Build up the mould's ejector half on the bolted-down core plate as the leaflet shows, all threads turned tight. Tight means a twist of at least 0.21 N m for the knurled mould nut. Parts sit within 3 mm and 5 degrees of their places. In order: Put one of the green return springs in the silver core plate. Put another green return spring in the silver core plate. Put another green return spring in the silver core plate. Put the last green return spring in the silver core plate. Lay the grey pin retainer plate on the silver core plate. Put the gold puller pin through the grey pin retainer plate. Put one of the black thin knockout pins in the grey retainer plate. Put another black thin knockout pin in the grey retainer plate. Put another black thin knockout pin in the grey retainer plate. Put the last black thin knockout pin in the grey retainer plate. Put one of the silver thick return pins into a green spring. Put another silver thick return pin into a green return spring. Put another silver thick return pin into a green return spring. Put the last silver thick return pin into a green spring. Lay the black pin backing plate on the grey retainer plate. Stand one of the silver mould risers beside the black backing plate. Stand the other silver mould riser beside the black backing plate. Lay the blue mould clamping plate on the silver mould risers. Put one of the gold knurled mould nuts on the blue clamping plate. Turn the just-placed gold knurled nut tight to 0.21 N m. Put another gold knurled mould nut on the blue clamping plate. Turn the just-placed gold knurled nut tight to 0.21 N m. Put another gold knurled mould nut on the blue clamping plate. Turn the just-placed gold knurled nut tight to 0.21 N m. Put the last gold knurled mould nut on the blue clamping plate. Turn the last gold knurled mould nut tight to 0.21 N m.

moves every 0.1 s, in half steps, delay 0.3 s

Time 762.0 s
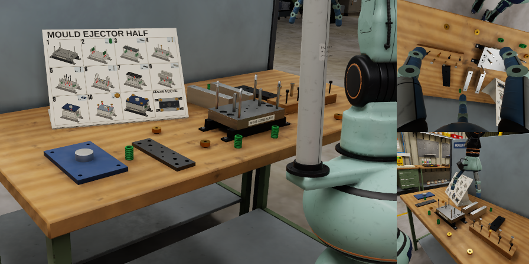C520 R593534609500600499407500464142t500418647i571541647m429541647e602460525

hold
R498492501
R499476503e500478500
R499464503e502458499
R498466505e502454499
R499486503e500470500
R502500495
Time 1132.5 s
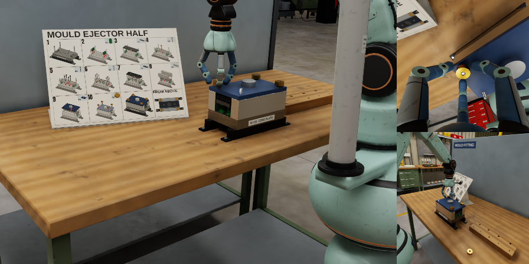C520 R520575582501600499591499458040t500472646i524514646m475514646e574463538

R503500501498386501500
R503500501500384500500
R501500502500386500500
R500500500498382501500
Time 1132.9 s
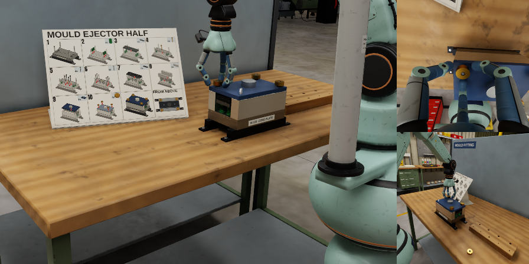C520 R520575582501600499595499532041t500471646i524514646m475514647e574463538

R501500502498386501500
R501500502498386501500
R499500503500384500500
R498500501500384500500
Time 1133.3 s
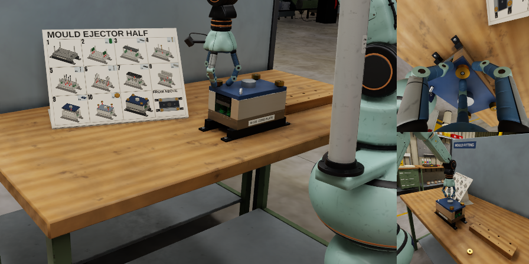C520 R520575582501600499535501594041t500471646i524514646m475514647e574463538

R498500501498384501500
R498500501498384501500
R499500503500384500500
R498500501500384500500
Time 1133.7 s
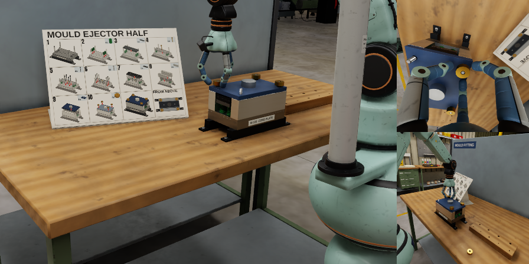C520 R520575582501600499451501587041t500471646i524514646m475514647e574463538

R497500499498384501500
R499500498498386501500
R500500500500386500500
R498498501501384502500
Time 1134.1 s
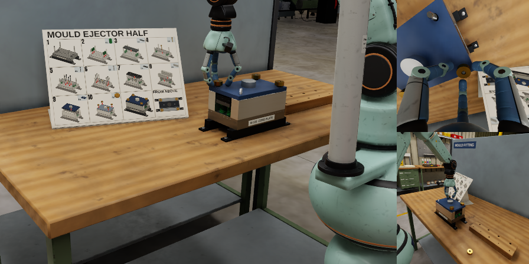C520 R520576583501600499402501518041t500471646i524514646m475514647e574463538

R497500499500386500500
R499500498500386500500
R499500498498386501500
R502500499498386501500
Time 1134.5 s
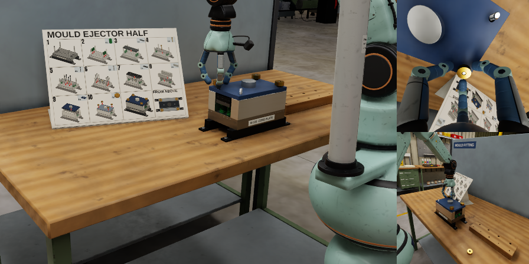C520 R520575583501600499424500436041t500471646i524514646m475514647e574463538

R502500499500384500500
R499500498501394502500
R499500498500432500500
R500500500500476500500
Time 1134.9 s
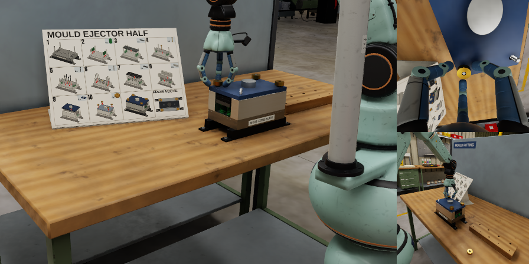C520 R520575582501600498500498400041t500471646i524514646m475514647e574463538

hold
hold
R500500500500500500500t500505500i496498500m505497500
Rt500511500i490494500m510494500
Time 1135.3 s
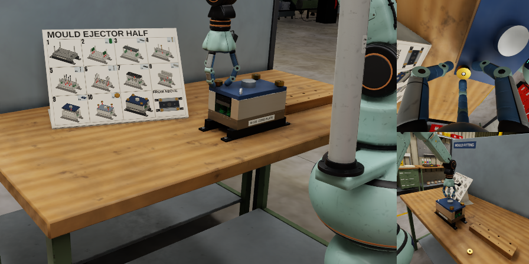C520 R520575582501600499549499413041t500471646i524514646m475514647e574463538

Rt500511500
Rt500507497i490494496m510494496
Rt500515492i479488487m521488487
Rt500513493i480489488m520489488
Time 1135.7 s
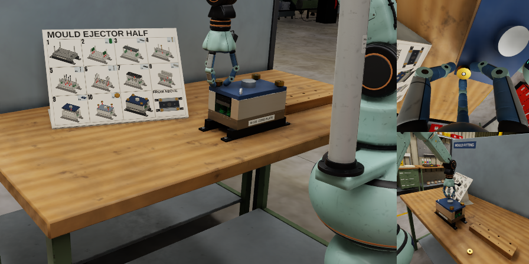C520 R520575582501600499549499413028t500478647i519511647m481511647e574463538

R498498501500508500500t500515493i479488487m521489487
R501498502500546500500t500516491i476486484m524488484
R501498502500586500500t500517491i475486483m525488484
R501496502500606500500t500518490i473485481m526486482
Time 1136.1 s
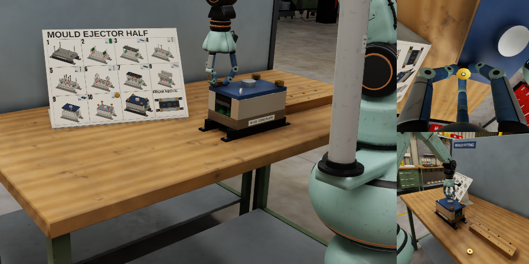C520 R520576582501600499548498413021t500483645i517510646m484508646e574463538

R501496502502610499500t500521488i470483478m529485479
R502498503502612499500t500524486i467482474m531483476
R502498503500610500500t500525485i465481472m533482474
R504496502500610500500t500524485m532482474
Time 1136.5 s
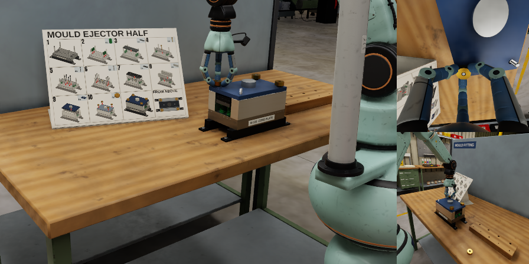C520 R520576582501600499486499401020t500483645i517509646m484508645e574463538

R503496501500610500500
R503498501500610500500i466481473
R503498501502610499500m531483475
R503496501502610499500
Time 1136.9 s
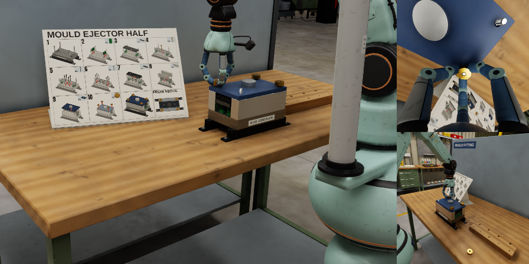C520 R520576583501600499417500444019t500484644i517509646m485508645e574463538

R503496501500612500500
R503498501500608500500
R502496499500606500500
R502496499500584500500i464483473m530484476
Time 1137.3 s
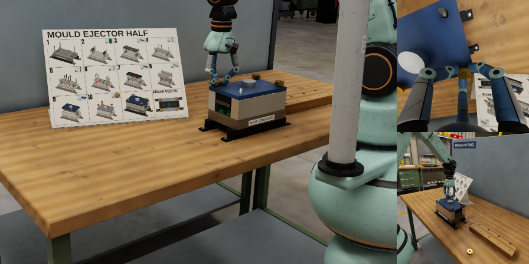C520 R520576582501600499403501523019t500484644i518509646m485508645e574463538

R502496499500558500500
R500496500499548498500
R500496500499544498500
R500496500502536499500
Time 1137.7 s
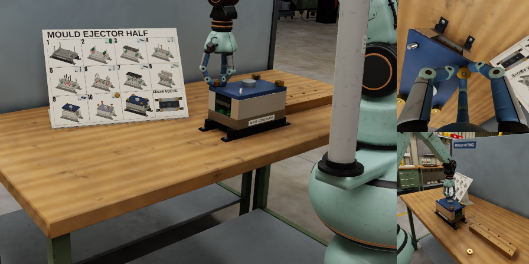C520 R521576582500600499440501580019t500484644i518508646m486508645e575463538

R500496500502528499500
R501496502500524500500i463485472m529482476
R501496502500524500500
R500496500500526500500
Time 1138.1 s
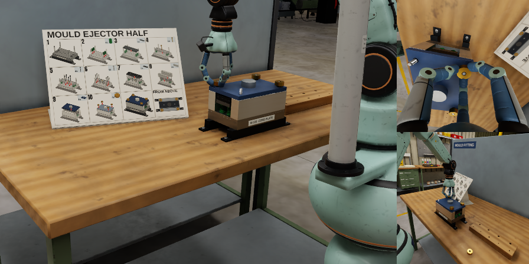C520 R521576582501600499467501594019t500484644i519508646m487509645e575463538

R500496500500524500500
R500496500500524500500t501523485i462486472m528481477
R500496500500526500500
R500496500500526500500
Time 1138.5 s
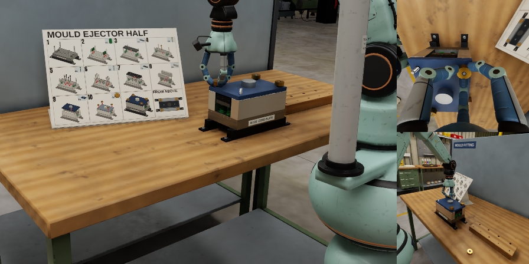C520 R521576582501600499484501599019t500484644i519507646m487509645e575463538

R498496501500524500500t501523486i461487472m527480477
R498496501500526500500t501524485i460488471
R498496501502526499500
R498496501502526499500
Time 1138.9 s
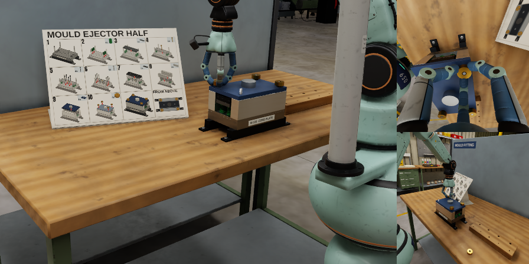C520 R521576582500600499502501600019t500484644i520507646m488510645e575463538

R498496501500526500500t501524485i459489471m526479477
R499496503500526500500t501524485
R499496503500526500500t501524485m526478477
R499496503500526500500t502524485i459490470
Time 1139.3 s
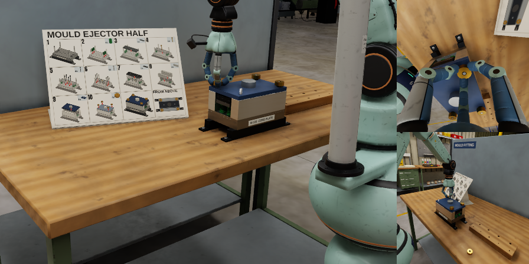C520 R521576581501600499521501598019t500484644i520507646m488510645e575463538

R499496503500526500500t502524485
R499496503500526500500t502524485i458491470m525478477
R499496503500526500500t502524485m525478478
R499496503500528500500t502524485i457492470
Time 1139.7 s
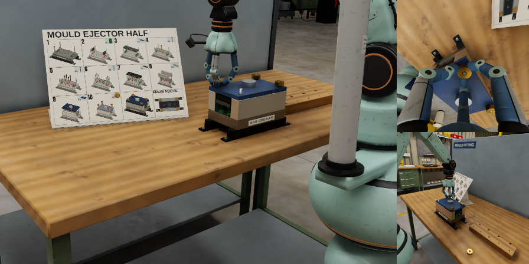C520 R521576581501600499538501592019t500484644i520506646m488509644e575463538

R499496503500528500500t502524486m524477478
R499498503500528500500t502524486i456493469m525475477
R503498501499526498500t502523486i459495471m526474475
R504498500499526498500t502522486i460497472
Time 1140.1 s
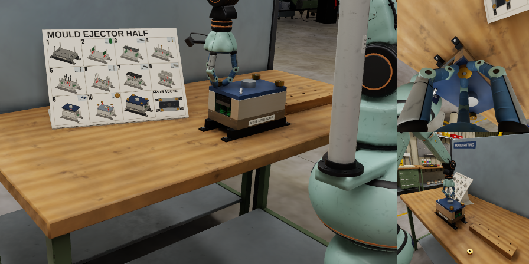C520 R520576581500600499555500584019t500484644i519505645m487511645e575463537

R504498500500526500500t502522487i460498473m525472476
R504498500500526500500t502521487i460499473m524471476
R506498499500526500500t502521487i459500473m524470476
R506498499500526500500t502521487i459502473m523468476
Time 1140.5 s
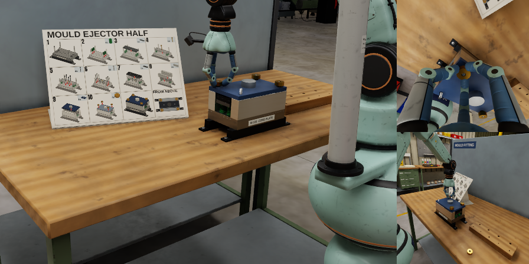C520 R520576582501600499569500572019t500484644i517503645m487513645e574463538

R504498500500526500500t502521487m522467475
R504498500500526500500t502521487i458504473m521465475
R505498497500526500500t503521487i458505473
R505498497500518500500t503521487m520464474
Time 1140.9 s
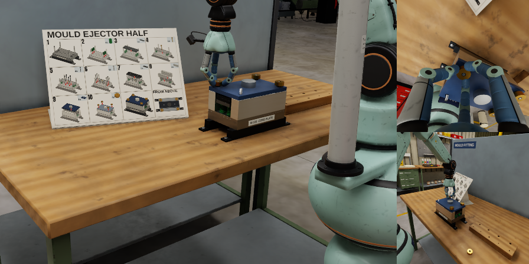C520 R520576582501600499581500559019t500484644i517501644m488515645e574463538

Rt503522487m520463474
Rt503522487i458506474m519462474
Rt503522486m519461473
Rt502517491i464500478m521470478
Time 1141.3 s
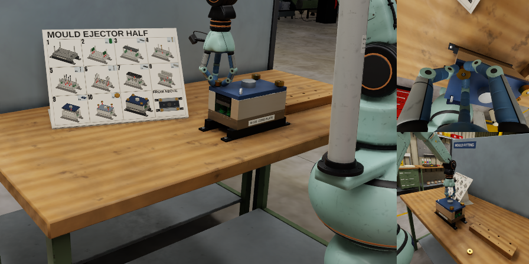C520 R520576582501600499588500548019t500484644i517500644m488515645e574463538

Rt501506497i490498495m507488495
Rt500499500i501500500m499500500
R503498498t500497500i502502500m497501500
Rt500496500i503504500m494502500
Rt500492501i504510501m490501501
Rt500492501i505512501m491499501
Rt500495501i505511502
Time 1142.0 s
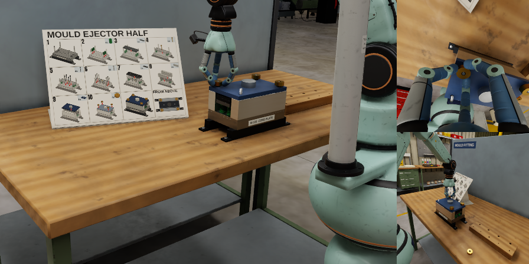C520 R520576582501600499588500547024t500481645i521499645m487516645e574463538

R500500500500494500500i500507501m497498501
R501500502500464500500t500500501
R501500502500432500500
R503500501500418500500
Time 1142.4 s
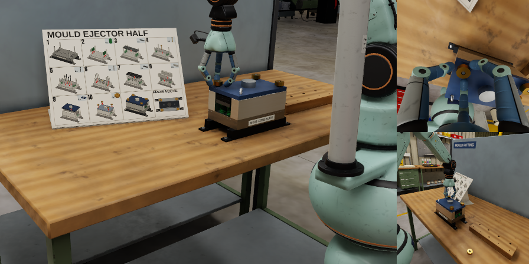C520 R520575582501600499588500547038t500473646i526510646m478515646e575463538

R501500502500414500500
R501500502500416500500
R500500500500422500500m499500500
R500500500498452501500
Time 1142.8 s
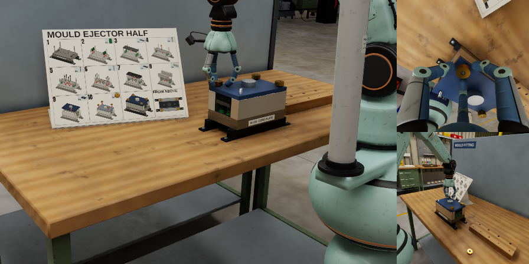C520 R520575582501600499561500579039t500473647i524514646m477514647e575463538

R500500500498484501500
hold
hold
Rt500506500i496498501m505497500
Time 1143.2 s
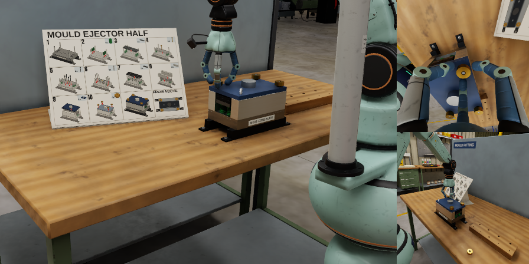C520 R521575582501600499512501599039t500473647i524514646m476514647e575463538

Rt500511500i491495501m510494500
Rt500503499i497498499m504497499
Rt500513495i483490492m517490492
Rt500504499i494497498m505497498
Rt500512496i485491493m514492494
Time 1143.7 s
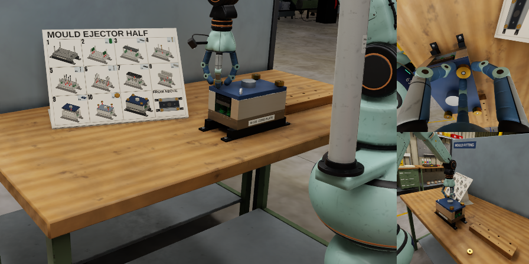C520 R521575582501600499511501599031t500478647i521512647m480512647e575463538

Rt500519491i476486486m522488487
Rt500522488i473484482m525486483
R500500500500502500500t500520489i474484483m524487484
R500500500502518499500t500519490i476485484m522488485
R500500500502536499500t500518491i476485485m522488486
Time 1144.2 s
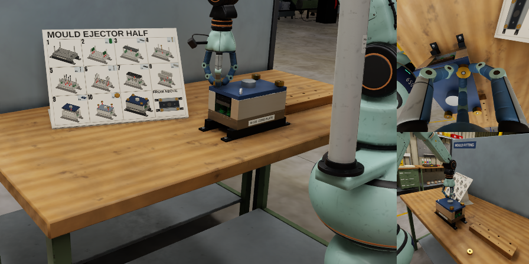C520 R521575582501600499511501599021t500482646i517510646m485508646e575463538

R500500500500546500500
R499500498500546500500t500519490i473487484
R497500499500536500500t500521488i470488481m521484484
R498500501500526500500i468489481
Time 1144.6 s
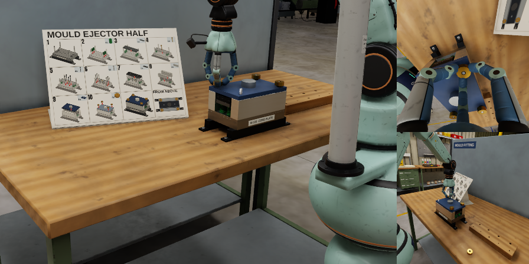C520 R521576582501600499525501597020t500483646i518509646m486509645e575463538

R498500501500524500500i468491481m518482485
R498500501500524500500t500520489
R497498502500524500500i466493481m516481486
R497498502502526499500
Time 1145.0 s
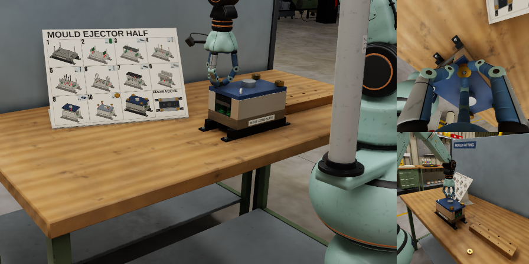C520 R521576581501600499550501587020t500483646i521506646m490511645e575463538

R497500502502526499500t501520489i464495480m516480486
R498500504500524500500
R501500502500524500500t501520489i465497480m518477484
R502500499500524500500t501520489i466499481m518476483
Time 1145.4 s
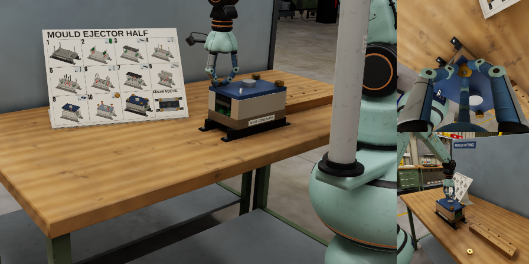C520 R521575581501600499564500576020t500483645i522505646m490511644e575463537

R502500499500524500500
R502500499500524500500t501520489i465501481m516473483
R503500498500524500500t501519490i465503482
R503500498500526500500t501519490i464504482m515471484
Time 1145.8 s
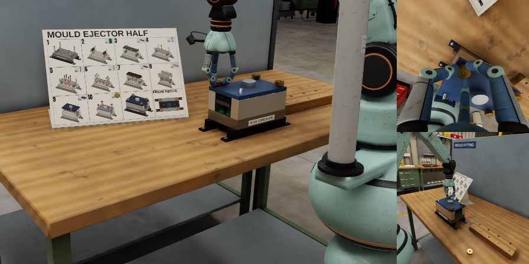C520 R520576582501600499577500564019t500483645i519503645m489513645e574463538

R503500498500526500500t501519490i464506482m514469484
R503498498500524500500t502519490i465506483m512468484
R503498498500526500500t502518490i466507484
R502500496500526500500t502518490i467508484
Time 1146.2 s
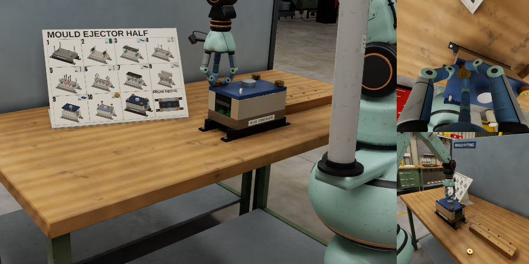C520 R520576582501600499587500550020t500484645i519501645m489515645e574463538

R502500496500526500500t502518490i467508485m511468484
R502498496500524500500t502518490i467508485
R503498498500518500500t502518490
Rt502518490
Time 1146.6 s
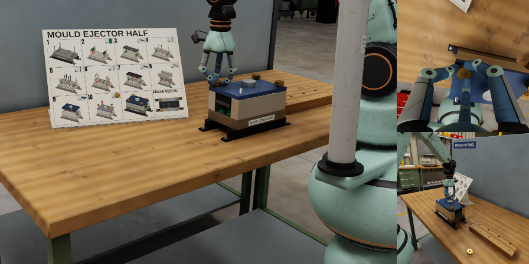C520 R520576582501600499594500535020t500483645i519500645m490516645e574463538

Rt502518491
Rt502518490i469510486
Rt502514493i476506490m511475488
Rt500505498i494500498m505493498
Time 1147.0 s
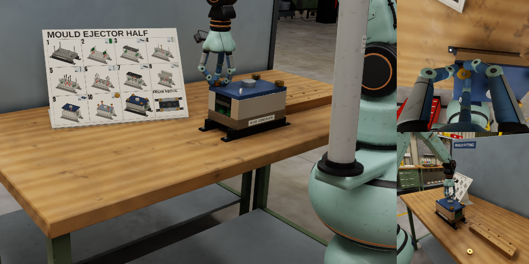C520 R519576582501600499597500525020t500483645i518499644m490517645e574463538

Rt500499500i501501500m499500500
Rt500497500i503502500m497501500
Rt500496500i503504500m494502501
Rt500490500i508510501m488502501
